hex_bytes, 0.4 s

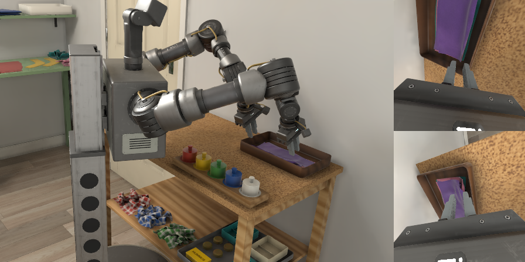R 399 594 1375, 31 91 28, -69 42 -60, 18. L 262 594 1528, 31 91 28, -68 42 -60, 18. Base. Camera 687, 2 36 93, 100 -6 0

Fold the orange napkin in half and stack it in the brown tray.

55E95E72E70E893A72D596547CB7D370089CA6CD68800800803
